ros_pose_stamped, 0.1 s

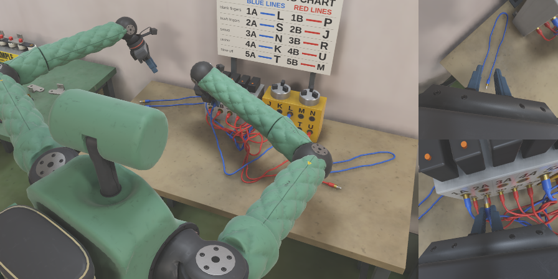R 797 319 124, 45 11 -89, 24 -97 0, 12. L 784 635 180, 32 -27 -91, -64 -76 0, 27. Base. Camera -256 -527 1076, 58 49 -65, 62 -78 -3
right_pose: {position: {x: 0.7967, y: 0.3188, z: 0.1240}, orientation: {x: -0.965, y: -0.115, z: -0.235, w: 0.027}}
right_gripper: {position: 0.0123}
left_pose: {position: {x: 0.7844, y: 0.6346, z: 0.1799}, orientation: {x: 0.917, y: -0.335, z: 0.203, w: 0.075}}
left_gripper: {position: 0.0273}
base: {forward: 0.0000, left: 0.0000, turn_left: 0.000}

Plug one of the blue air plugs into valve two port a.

right_pose: {position: {x: 0.8020, y: 0.3198, z: 0.1201}, orientation: {x: -0.964, y: -0.117, z: -0.236, w: 0.028}}
right_gripper: {position: 0.0003}
left_pose: {position: {x: 0.7843, y: 0.6347, z: 0.1799}, orientation: {x: 0.917, y: -0.335, z: 0.204, w: 0.075}}
